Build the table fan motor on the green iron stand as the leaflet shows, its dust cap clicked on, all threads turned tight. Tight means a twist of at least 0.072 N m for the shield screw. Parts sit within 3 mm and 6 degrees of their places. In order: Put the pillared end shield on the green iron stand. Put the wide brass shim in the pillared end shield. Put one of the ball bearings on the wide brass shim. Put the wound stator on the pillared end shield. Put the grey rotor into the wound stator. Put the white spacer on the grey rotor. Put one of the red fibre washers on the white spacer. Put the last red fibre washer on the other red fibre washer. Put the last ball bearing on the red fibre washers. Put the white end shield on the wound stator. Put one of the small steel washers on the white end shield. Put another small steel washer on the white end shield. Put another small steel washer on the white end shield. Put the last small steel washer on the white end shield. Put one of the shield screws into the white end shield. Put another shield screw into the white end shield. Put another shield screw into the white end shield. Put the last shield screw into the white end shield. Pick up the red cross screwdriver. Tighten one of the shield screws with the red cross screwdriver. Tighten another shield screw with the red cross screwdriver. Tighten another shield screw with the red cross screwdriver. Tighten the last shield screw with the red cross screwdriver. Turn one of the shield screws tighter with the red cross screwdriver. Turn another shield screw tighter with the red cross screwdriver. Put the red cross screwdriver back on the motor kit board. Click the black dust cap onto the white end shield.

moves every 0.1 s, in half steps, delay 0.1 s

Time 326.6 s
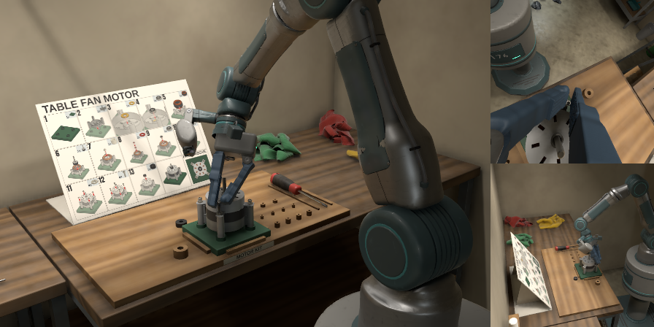C521 R481621500481582445402487515007e536512470

hold
R502500499
R502502499
R501502497
R501502497
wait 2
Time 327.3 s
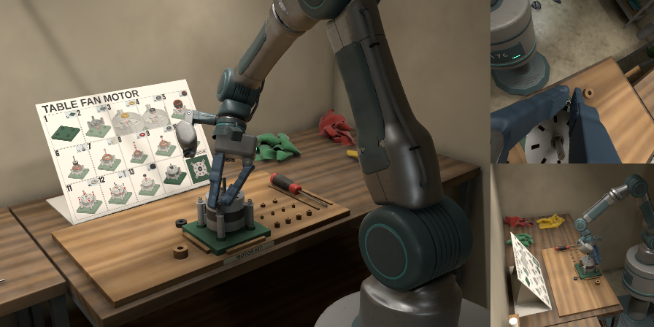C521 R481622500481582445402487515007e535512470

hold
R501500497
R501502497
hold
hold
R502498499
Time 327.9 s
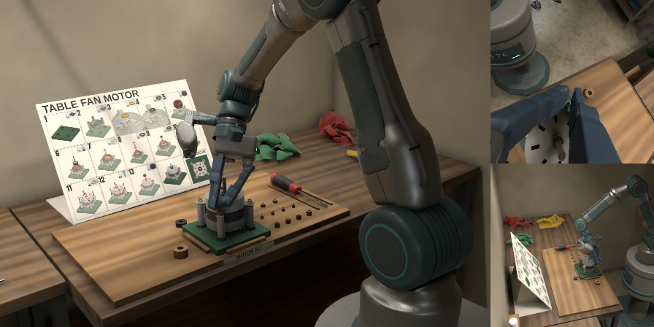C521 R481622500481582445402487515007e535513470

R502496499
hold
R499496498
hold
hold
hold
